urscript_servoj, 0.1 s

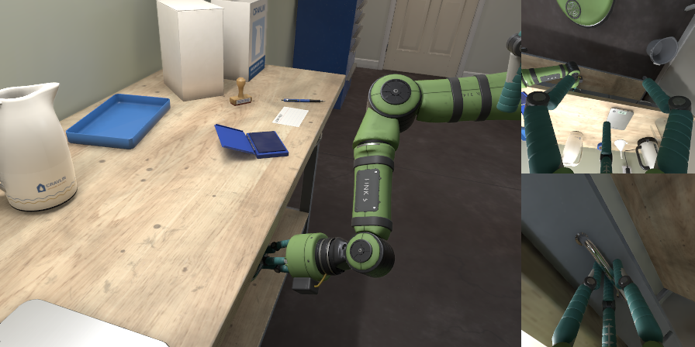R joints 84 36 -125 91 27 -87 38, 583 -362 51, 55 -69 -47, -36 31 -88, 19. L joints 142 -10 -133 38 -22 107 -143, 475 -6 482, 0 0 -100, 0 100 0, 102. Torso joints 620. Camera 820 153 594, -35 -78 -52, -92 39 4
servoj([1.4581, 0.6322, -2.1886, 1.5845, 0.4675, -1.5135, 0.6661]) # right
rq_move(208) # right
servoj([2.4839, -0.1749, -2.3264, 0.6558, -0.3761, 1.8760, -2.4945]) # left
rq_move(0) # left
set_torso([0.620])

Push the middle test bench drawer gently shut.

servoj([1.4500, 0.6248, -2.1879, 1.5556, 0.4627, -1.4956, 0.6633]) # right
rq_move(255) # right
servoj([2.4693, -0.1864, -2.3293, 0.6253, -0.3787, 1.8889, -2.5011]) # left
